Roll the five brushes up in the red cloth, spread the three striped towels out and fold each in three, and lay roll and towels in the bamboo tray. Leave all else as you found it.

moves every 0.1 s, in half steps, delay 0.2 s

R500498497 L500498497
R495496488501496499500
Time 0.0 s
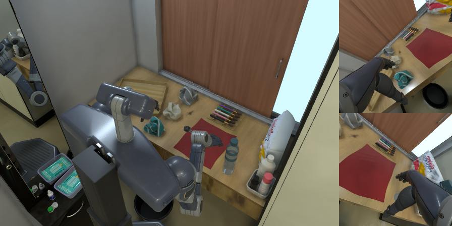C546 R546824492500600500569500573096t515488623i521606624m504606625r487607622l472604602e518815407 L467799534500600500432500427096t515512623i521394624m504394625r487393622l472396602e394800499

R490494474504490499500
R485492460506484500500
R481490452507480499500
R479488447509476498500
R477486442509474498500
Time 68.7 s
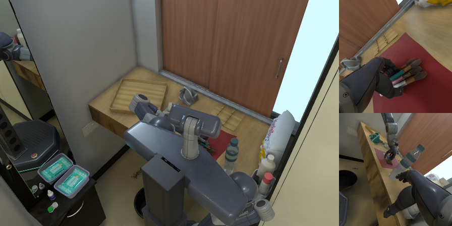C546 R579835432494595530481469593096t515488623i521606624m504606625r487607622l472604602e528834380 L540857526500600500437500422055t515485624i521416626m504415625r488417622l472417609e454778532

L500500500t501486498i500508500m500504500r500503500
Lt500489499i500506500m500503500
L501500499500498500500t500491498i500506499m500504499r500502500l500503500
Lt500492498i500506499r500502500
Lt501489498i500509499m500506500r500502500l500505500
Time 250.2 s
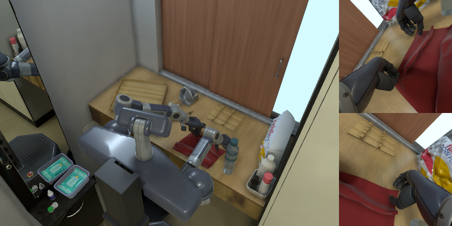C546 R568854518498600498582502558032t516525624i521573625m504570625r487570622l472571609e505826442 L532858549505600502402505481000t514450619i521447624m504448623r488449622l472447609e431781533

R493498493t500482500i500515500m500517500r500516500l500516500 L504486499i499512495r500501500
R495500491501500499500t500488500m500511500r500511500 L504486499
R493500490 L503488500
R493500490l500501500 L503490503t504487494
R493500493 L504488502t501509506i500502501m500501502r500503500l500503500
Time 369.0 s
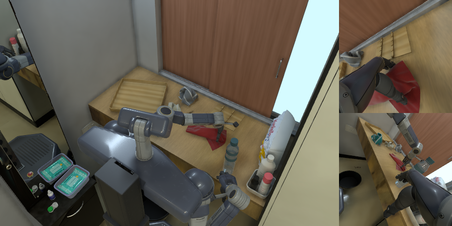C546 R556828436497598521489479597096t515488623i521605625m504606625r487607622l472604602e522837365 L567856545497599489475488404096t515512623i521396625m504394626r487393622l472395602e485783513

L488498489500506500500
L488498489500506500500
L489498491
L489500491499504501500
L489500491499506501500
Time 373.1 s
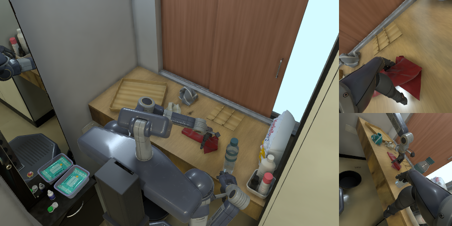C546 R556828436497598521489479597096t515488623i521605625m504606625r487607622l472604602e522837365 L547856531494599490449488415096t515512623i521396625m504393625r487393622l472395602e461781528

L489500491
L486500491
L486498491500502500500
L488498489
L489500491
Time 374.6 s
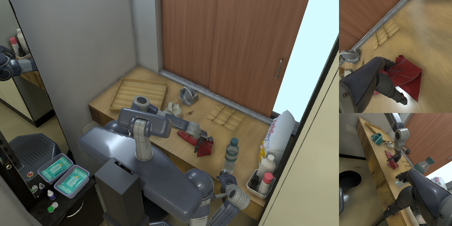C546 R556828436497598521489479597096t515488623i521605625m504606625r487607622l472604602e523837365 L538856524493599490446488417096t515512623i521396625m504393625r487393621l472395602e454782530

hold
hold
hold
L501494504501500499500e501490501
L504488507503500497500
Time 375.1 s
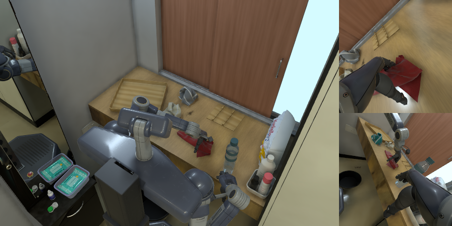C546 R556828436497598521489479597096t515488623i521605625m504606625r487607622l472604602e523837365 L538856524493599490446488417096t515512623i521396625m504393625r487393621l472395602e454782530

L507486507503500497500
L507484507504500496500
L503474506510502493500
L497464503515504489500
L494462500516504488500
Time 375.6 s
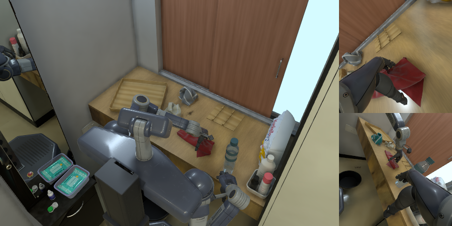C546 R556828436497598521489479597096t515488623i521605625m504606625r487607622l472604602e523837365 L540852526497600495445494417096t515512623i521396625m504393626r487393622l472395602e454779531

L493464495518504490500e488482505
L487476485518504490500e490488504
L477488472515504489500e489498502
L472496466513502491500e489506502
L472496466515502489500e493506501
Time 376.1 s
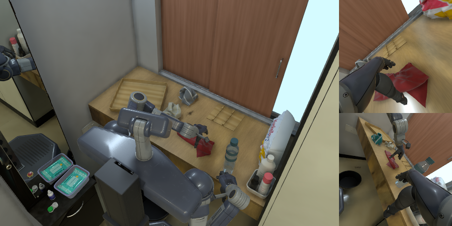C546 R556828436497598521489479597096t515488623i521605625m504606625r487607622l472604602e522837365 L538844524507599511442513420096t515512623i521396625m504393626r487393622l472395602e450776532

L471494465515504489500
L471494465515504489500
L472496466515504489500
L476496468512504489500
L484496479
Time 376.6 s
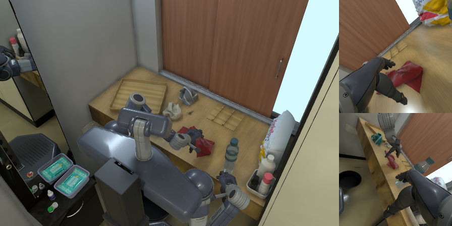C546 R556828436497598521489479597096t515488623i521605625m504606625r487607622l472604602e522837365 L531843516517596523442529424096t515512623i521396625m504393626r487393622l472395602e449778532

L493500493501500499500
hold
hold
hold
hold
Lt505498501i500496499
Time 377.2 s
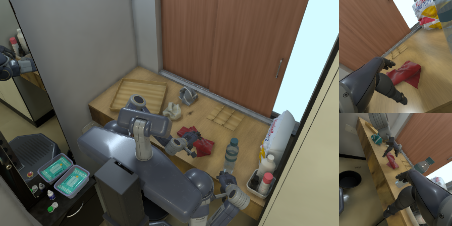C546 R556828436497598521489479597096t515488623i521605625m504606625r487607622l472604602e522837365 L529842513521594527442534426096t515512623i521396625m504393626r487393622l472395602e449781532

Lt534477501i501486494m500492499r500497499
Lt557446489i503476487m500481495r499488496l498496498
Lt554419469i505471480m500467487r497475488l494491493
Lt517411453i505474478m500463480r496472484l490484485
Lt487434461m500479487r497480486l490485485
Lt479464478i501492491m500490491r498490491
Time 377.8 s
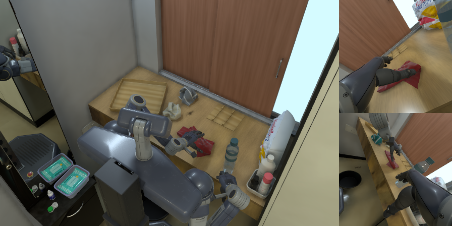C546 R556828436497598521489479597096t515488623i521605625m504606625r487607622l472604602e522837365 L529842513521594527442534426056t580434597i526366607m504360614r485370611l467389597e449781532

Lt490488492i500496496m500495494r499493493
Lt493495498i500497496r499494493
Lt499500500i500499498
Lt514518512i498508508m500505505r500501500l500499499
Lt518549531i497517516m500521516r502510510l501500500
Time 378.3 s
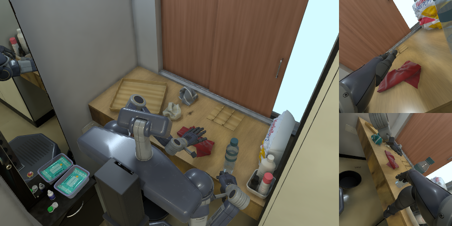C546 R556828436497598521489479597096t515488623i521605625m504606625r487607622l472604602e522837365 L529842513521594527442534426031t559398575i527357598m504347602r483356598l461380589e449781532

Lt496578545i496527521m500528518r503519516l505506507
Lt452592538i496527517m500534514r504525517l509512511
Lt445570521m500527509r503525514l509510509
Li499511505m500518505r502519509l505506505
Lt484517497m500508502l503505504
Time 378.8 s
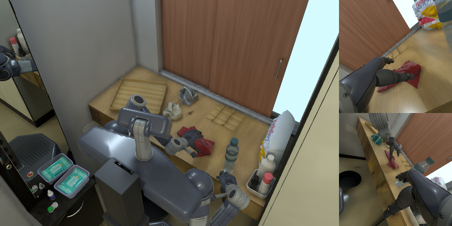C546 R556828436497598521489479597096t515488623i521605625m504606625r487607622l472604602e522837365 L529842513521594527442534426093t536496626i521390622m504386623r487382617l469390598e449781532

Lt490507498
hold
L505500509497500503500r500501500e503490500
L519504524490500509500e500482503
L528506534485502513500e496480504
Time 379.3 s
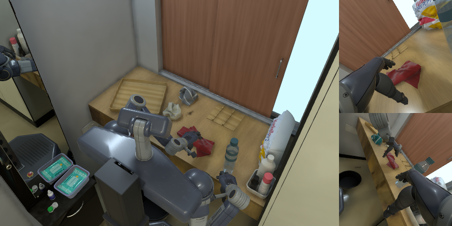C546 R556828436497598521489479597096t515488623i521605625m504606625r487607622l472604602e522837365 L529842514520594526442533426096t515512623i521394624m504394625r487393622l472395602e449780532

L531506537482502513500e500478503
L531506537482502513500
L531506537482504513500
L531506537482502513500
L531506537484502512500e517486498
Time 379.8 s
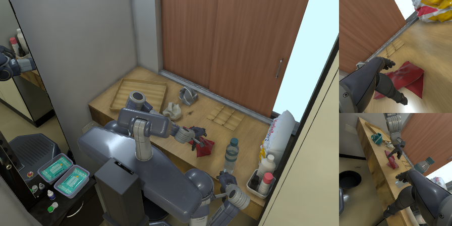C546 R556828436497598521489479597096t515488623i521605625m504606625r487607622l472604602e523837365 L537845523507599510437512423096t515512623i521394624m504394625r487393622l472395602e449775532

L523510528487502509500
L509518513
L500524500
L497526497
L497520500
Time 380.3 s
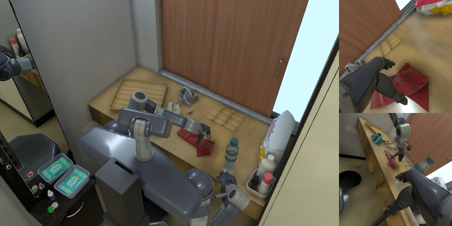C546 R556828436497598521489479597096t515488623i521605625m504606625r487607622l472604602e523837365 L542850529500600500436500423096t515512623i521394624m504394625r487393622l472395602e453775532

hold
L499502499
hold
hold
L499506499
L501512499
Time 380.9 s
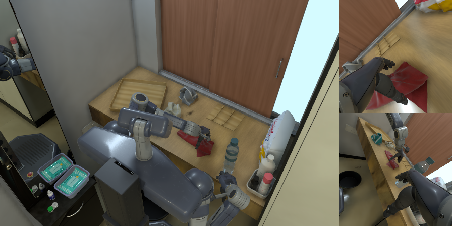C546 R556828436497598521489479597096t515488623i521605625m504606625r487607622l472604602e523837365 L542852529501600500436500423096t515512623i521394624m504394625r487393622l472395602e453777531

L503514497
L502516496499500501500
L503516497
L503514497t500498501i500502501m500502500r500502500l500502501e509500498
L502508496e509500498
